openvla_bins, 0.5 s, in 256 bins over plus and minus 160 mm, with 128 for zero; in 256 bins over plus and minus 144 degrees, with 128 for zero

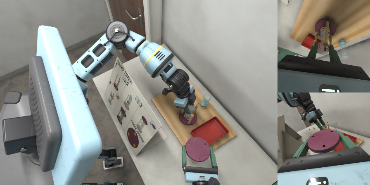R 236 229 664, 9 -79 60, 99 3 -12, 95. L 252 78 810, 44 62 65, 51 -77 38, 36. Base. Camera 886, -10 -49 -86

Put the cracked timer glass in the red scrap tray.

128 128 128 128 128 128 195 122 99 76 128 128 128 74 128 128 128
